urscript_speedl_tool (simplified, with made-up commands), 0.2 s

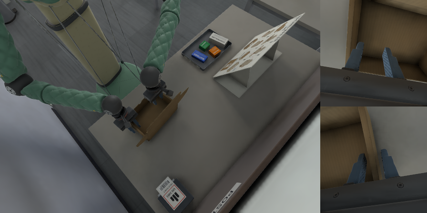R -207 874 231, 32 91 -28, -65 0 -76, 30. L -85 822 368, 5 100 -5, -67 0 -75, 38. Base. Camera 929, -8 93 37, 100 9 0

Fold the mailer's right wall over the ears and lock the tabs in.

right: speedl(in_tool([0.085, 0.004, -0.172, 0.00, -0.60, 0.00]), a=5)
right: rq_move(163)
left: speedl(in_tool([0.005, -0.169, -0.015, -0.02, 0.63, -0.04]), a=5)
left: rq_move(166)
set_base([0.000, 0.000, 0.00])
